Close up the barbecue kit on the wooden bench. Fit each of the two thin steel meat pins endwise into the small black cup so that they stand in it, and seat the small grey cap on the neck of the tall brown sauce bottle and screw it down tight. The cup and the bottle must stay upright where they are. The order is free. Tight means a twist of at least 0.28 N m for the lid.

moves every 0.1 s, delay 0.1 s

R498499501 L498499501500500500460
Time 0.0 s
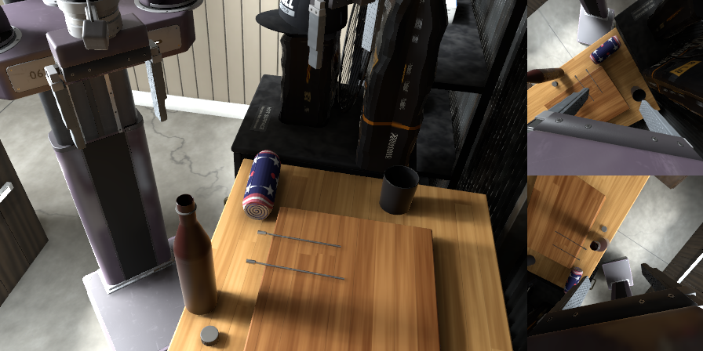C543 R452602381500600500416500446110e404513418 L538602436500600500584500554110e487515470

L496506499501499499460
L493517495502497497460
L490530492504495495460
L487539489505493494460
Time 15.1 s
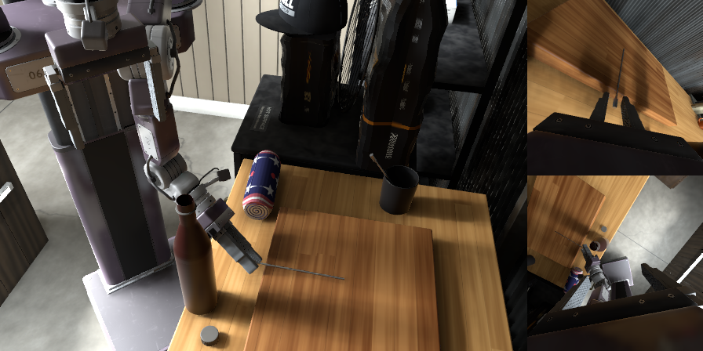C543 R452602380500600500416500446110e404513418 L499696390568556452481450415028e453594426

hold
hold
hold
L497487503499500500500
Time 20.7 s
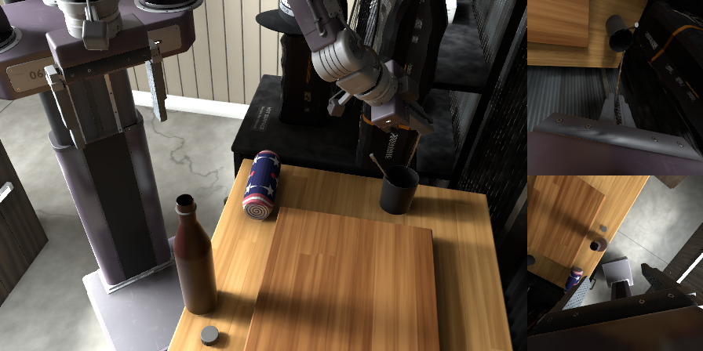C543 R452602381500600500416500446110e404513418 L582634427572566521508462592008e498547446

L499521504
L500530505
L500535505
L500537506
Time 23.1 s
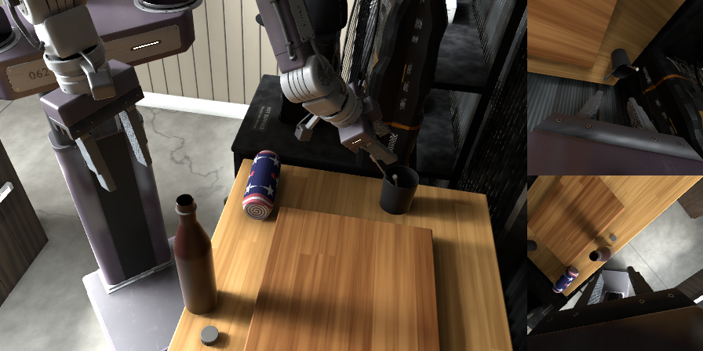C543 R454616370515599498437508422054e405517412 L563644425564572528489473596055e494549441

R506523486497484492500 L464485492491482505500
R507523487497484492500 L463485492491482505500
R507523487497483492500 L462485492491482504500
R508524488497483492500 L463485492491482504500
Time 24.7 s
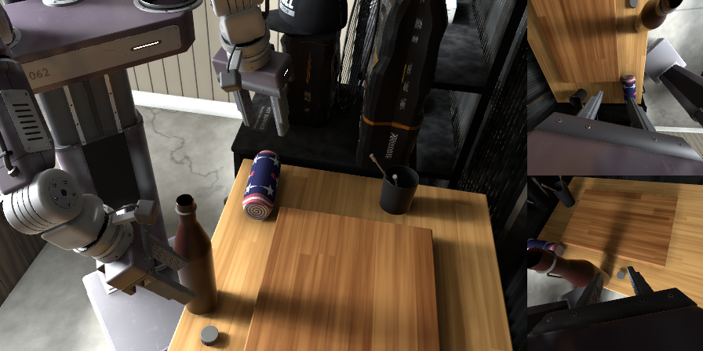C543 R473657354550584519532502405054e411559384 L503620408515597520411504545055e472523446

R504505501499496497500 L464483489491483505500
L464484490491483505500
L464484490491483504500
R499499501500500500500 L466485490491483504500
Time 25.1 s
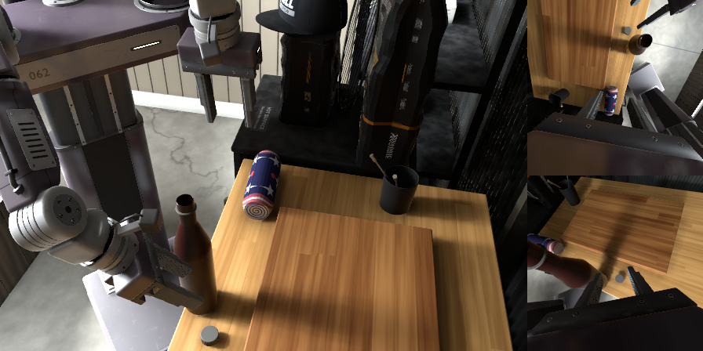C543 R475660353552583521537500407054e411566383 L488613403505599509402503521055e466517451

R500499501 L473488492493487504500
L481491494495491503500
L490495497497495502500
hold
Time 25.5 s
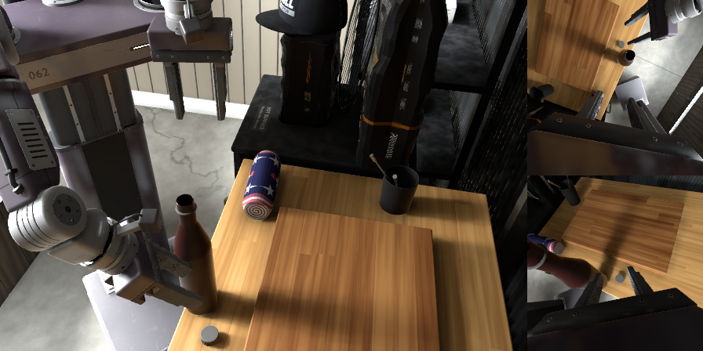C543 R475660353552583521537500407054e411567383 L477608399501600500400501503055e462513455

hold
L500499502500500500500
hold
L499499501
hold
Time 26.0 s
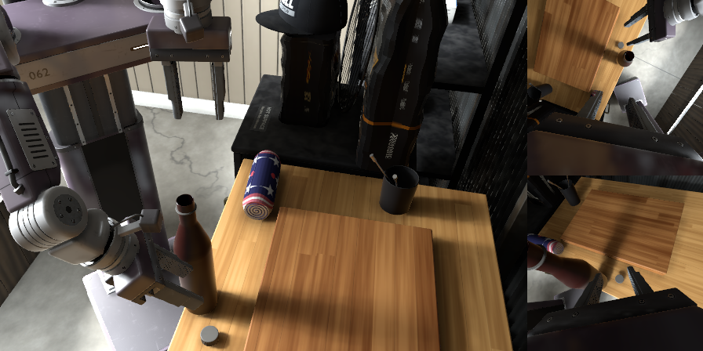C543 R475660353552583521537500407054e411567383 L477608399500600500400500502055e462513456

hold
R499499502
R499498503 L501500502
hold
hold
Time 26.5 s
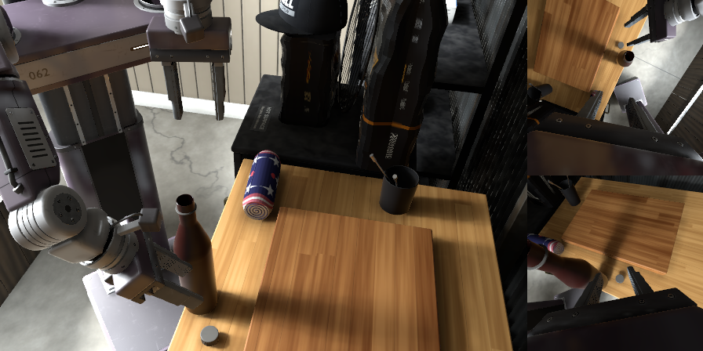C543 R475659354552583521537500407054e411566383 L477609399500600500400500502055e462513455

hold
R499500501
R499503501e500505500 L499503501e500504499
R499509501e500512500 L499510501e500511499
R499517501e500519500 L499517501e500518499
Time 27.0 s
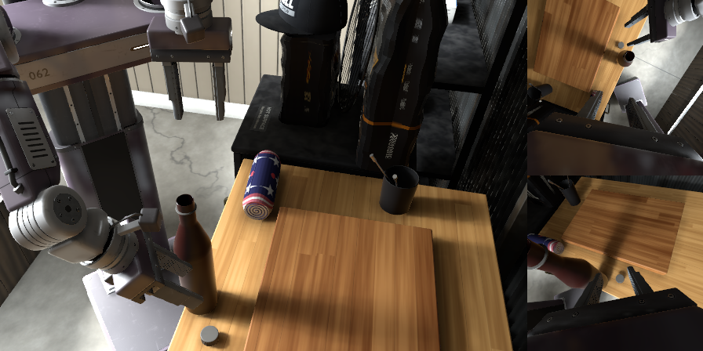C543 R475660354552583521537500407054e411567383 L477609399500600500400500502055e462513455

R500523501e500524500 L500523501e501522498
R500524501e500526500 L500524501e501523498
R500523502e500525500 L500523501e501522499
R499520502e500522500 L499521502e500521499
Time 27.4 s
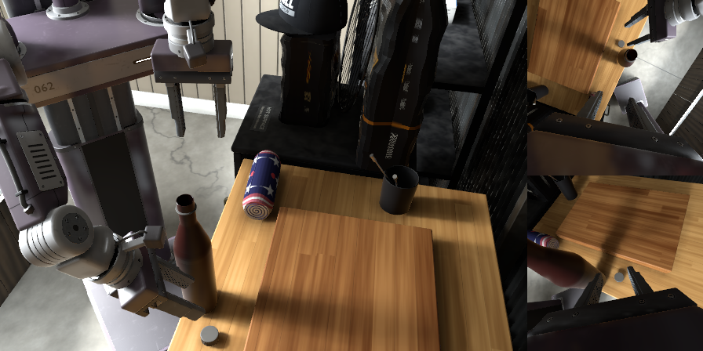C543 R475670354552583521537500407054e411576383 L477618399500600500400500502055e462522455

R499519501e500521500 L499519502e500521499
R499518501e500521500 L499518502e500521500
R500519501e500522500 L500519501e500522499
R500520501e500523500 L500521501e501522499
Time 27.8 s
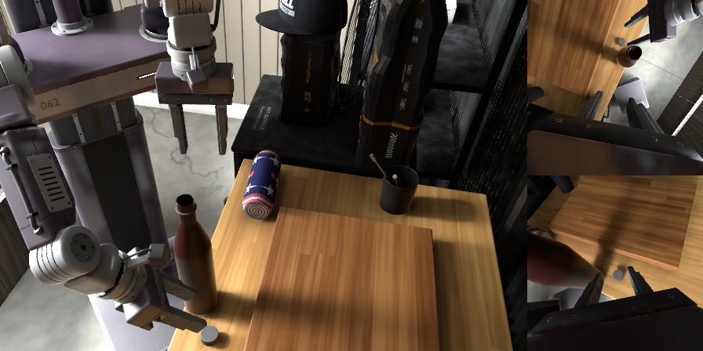C543 R474679354552583521537500407054e411585383 L477627399500600500400500502055e462531455

R500520501e500522500 L500520501e500522499
R499518501e500520500 L500519501e500521500
R499514502e500516500 L499514501e500520501
R499507502 L499507501e500513501
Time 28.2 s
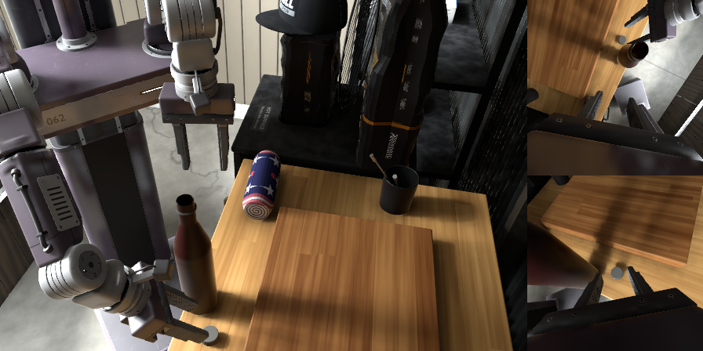C543 R475687354552583521537500407054e411594383 L478636399500600500400500502055e462540455

hold
R500499501
hold
hold
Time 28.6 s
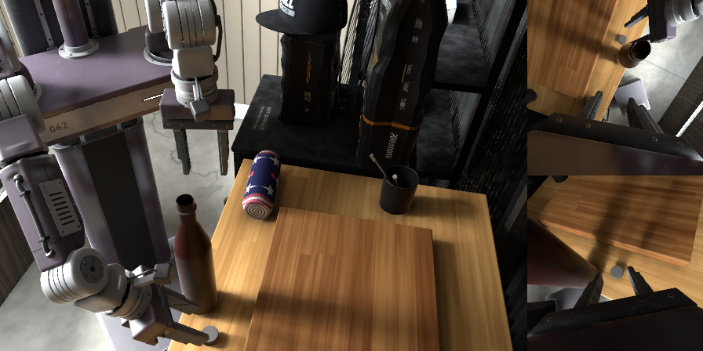C543 R475689354552583521537500407054e411596383 L477638399500600500400500502055e462543456

R500501501 L500500501
R503508502
R506516504
R507519505
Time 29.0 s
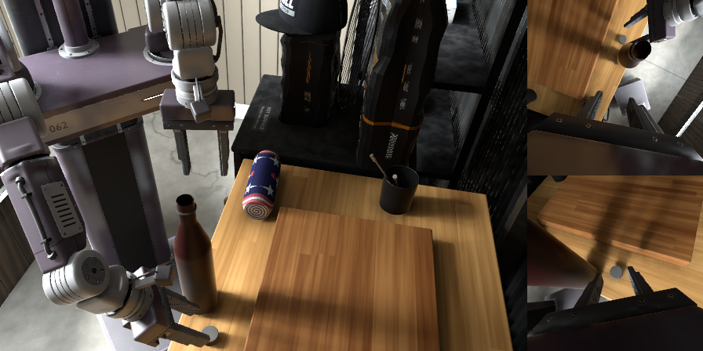C543 R475691354552583521537500407054e411597383 L477638399500600500400500502055e462543455

R507518504
R506514503
R504510503
R502506502
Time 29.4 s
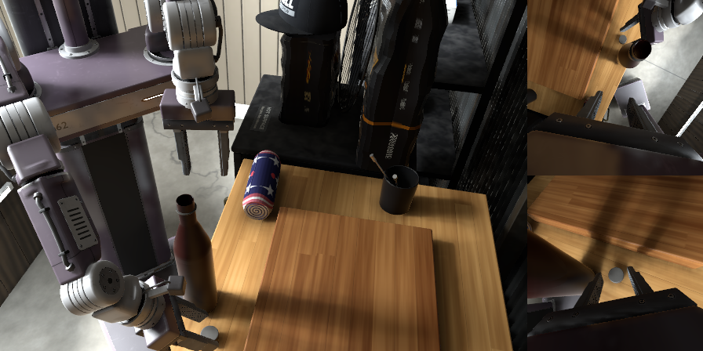C543 R478699355552583521538500407054e413606384 L477638399500600500400500502055e462543455

R501503502
hold
R500500501
hold
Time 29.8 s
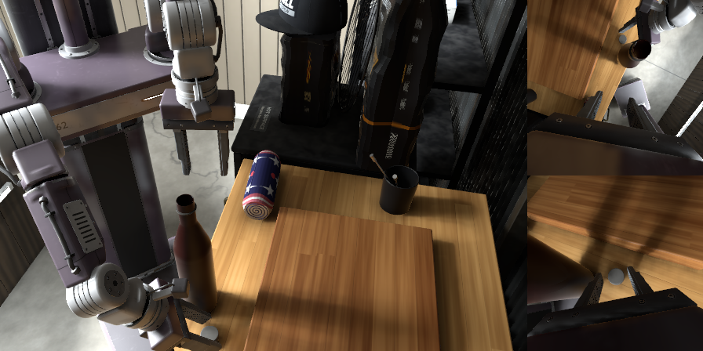C543 R479701356552583521537500407054e413608385 L477638399500600500400500502055e462543455

R499499501500500500460
R499499501500500500460
R499499501500500500460
R500499501500500500467
